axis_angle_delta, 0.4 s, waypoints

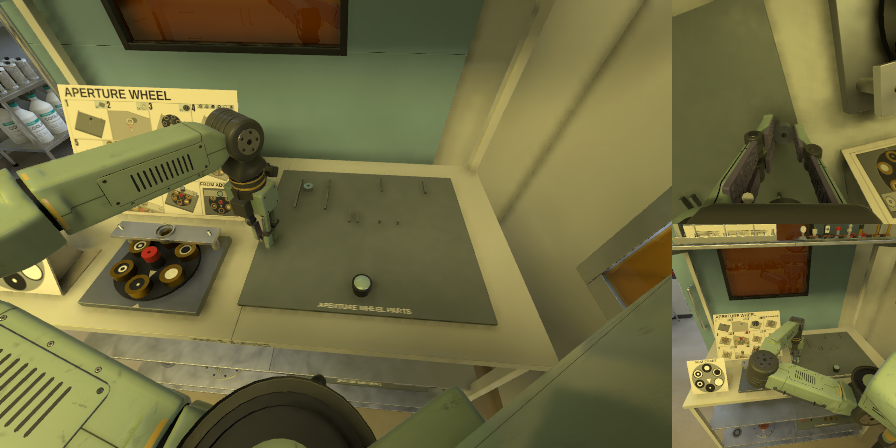R 653 -87 838, 0 0 -100, 77 64 0, 23. Base. Camera 226 -38 1309, 59 -32 -74, -48 -88 0

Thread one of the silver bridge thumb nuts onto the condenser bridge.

position: 0.3 0.7 4.2; gripper: 1.4
base: 0.0 0.0 0.0
